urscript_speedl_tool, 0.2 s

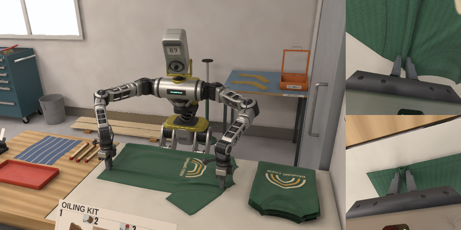R -381 914 1404, 0 100 -1, 32 0 95, 15. L 203 914 1213, 0 100 -1, 32 1 95, 12. Base. Camera 1729, -2 40 92, 100 4 0

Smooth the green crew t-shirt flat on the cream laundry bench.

speedl(in_tool([0.000, 0.000, 0.000, 0.02, -0.01, 0.00]), a=5) # right
rq_move(237) # right
speedl(in_tool([0.000, 0.000, -0.004, 0.00, 0.00, 0.00]), a=5) # left
rq_move(240) # left
set_base([0.000, 0.000, 0.00])
